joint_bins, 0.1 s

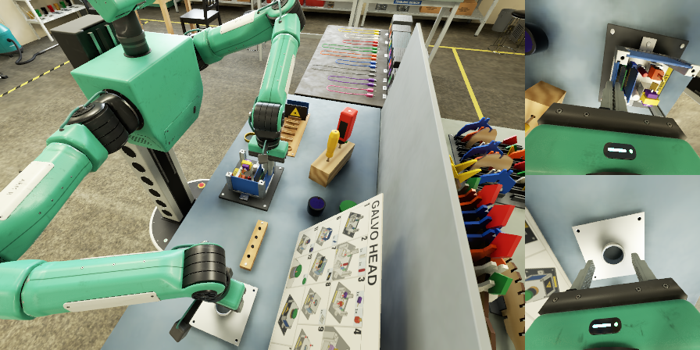R joints 102 77 -107 105 -89 84 -62, 516 -485 47, 0 1 -100, -100 0 0, 70. L joints 113 3 -112 96 -68 68 -6, 498 -92 87, 0 0 -100, -100 0 0, 2. Torso joints 568. Base. Camera 669 -586 666, -24 61 -75, 94 33 -3

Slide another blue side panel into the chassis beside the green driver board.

128 128 128 128 128 128 128 162 128 128 128 128 128 128 128 0 128 128 128 128
